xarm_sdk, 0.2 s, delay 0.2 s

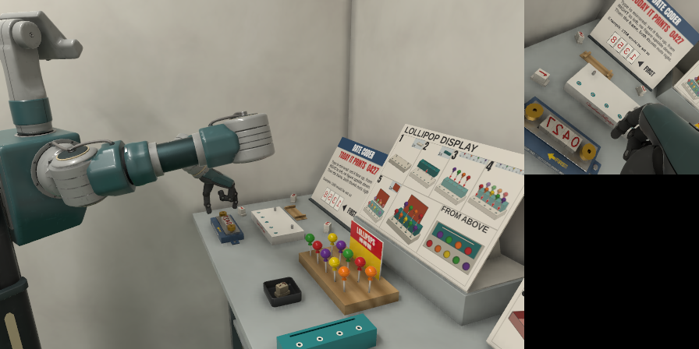R 486 -104 913, 0 1 -100, 89 -46 0, 43, tips 14 8 125, 15 87 126, 6 44 71, -10 40 62, -22 40 56. Base. Camera -280 -936 1377, 72 62 -31, 65 -76 -4
arm.set_servo_cartesian([486.4, -104.3, 912.5, -179.9, -0.4, 62.5])
arm.set_gripper_position(378)
arm.move_thumb(14.4, 8.1, 124.8)
arm.move_index(15.3, 87.4, 125.5)
arm.move_middle(6.4, 44.1, 70.7)
arm.move_ring(-10.0, 40.1, 62.3)
arm.move_little(-21.6, 39.7, 56.3)
base.move(0.0, 0.0, 0.0)

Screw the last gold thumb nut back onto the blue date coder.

arm.set_servo_cartesian([438.0, -89.2, 950.6, -180.1, 0.4, 57.5])
arm.set_gripper_position(441)
arm.move_thumb(14.8, 3.6, 124.6)
arm.move_index(15.5, 91.2, 125.4)
arm.move_middle(6.4, 43.7, 73.4)
arm.move_ring(-10.0, 40.0, 65.3)
arm.move_little(-21.6, 39.6, 58.0)
base.move(0.1, 0.1, 0.0)
